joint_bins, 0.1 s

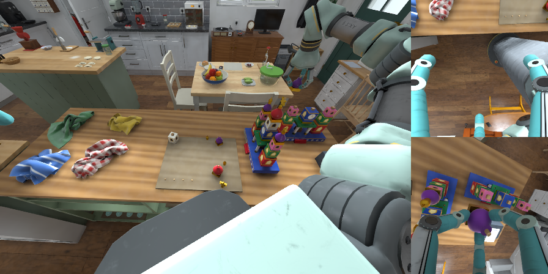R joints 131 69 -128 68 -133 118 -98, 441 -664 359, -2 -27 -96, -62 -75 22, 33, tips 0 -25 146, 22 12 145, -21 12 146. L joints 136 49 -94 104 -109 144 -85, 371 258 532, 0 0 -100, 0 -100 0, 142, tips 0 82 147, 71 -41 147, -71 -41 147. Torso joints 499. Base. Head -26 49. Camera 95 -36 671, 58 -28 -76, -44 -90 0

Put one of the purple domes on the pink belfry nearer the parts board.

118 132 131 122 133 116 127 33 128 128 128 128 128 128 128 128 128 128 128 128 128 128 128 128 255 128 128 128 128 128 128 128 128 128 128 128 128 128 128 128
